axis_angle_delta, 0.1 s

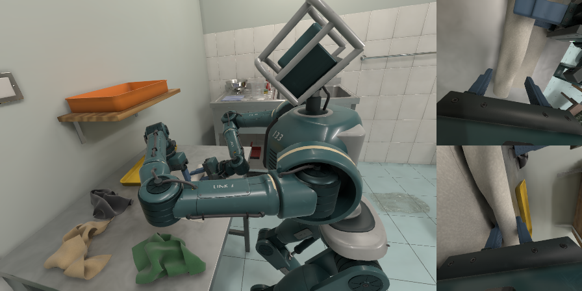R 454 -50 857, 94 -1 -34, 34 -1 94, 28. L 459 68 901, -20 0 -98, -98 1 20, 70. Base. Camera 121 606 1330, 28 -86 -42, -96 -26 -10

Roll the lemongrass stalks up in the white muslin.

right position: 0.0 0.0 0.1; rotation: 0.92 -0.35 0.15 0.1; gripper: 2.5
left position: 0.6 -0.1 -0.2; rotation: 0.03 1.00 0.00 7.4
base: 0.0 0.0 0.0
